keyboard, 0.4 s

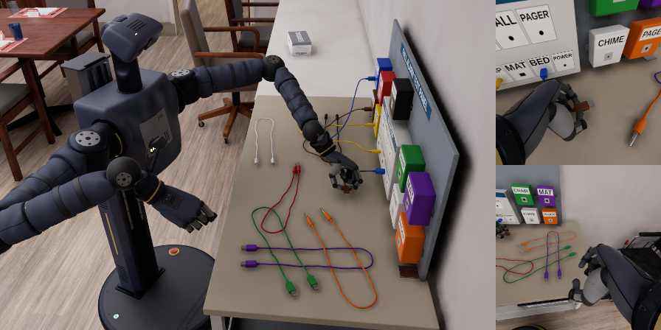R -140 717 822, 26 86 43, 85 0 -53, 14, tips 18 26 107, 18 67 108, 6 43 75, -10 40 67, -21 39 59. L 283 916 1153, -3 87 -50, -100 0 6, 4, tips 18 -33 107, 19 -60 109, 6 -43 67, -10 -40 59, -21 -40 54. Base. Camera 941, -2 57 82, 100 4 0

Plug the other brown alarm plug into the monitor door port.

L> r46 x4 middle 0 0 -2 little 0 -1 -1
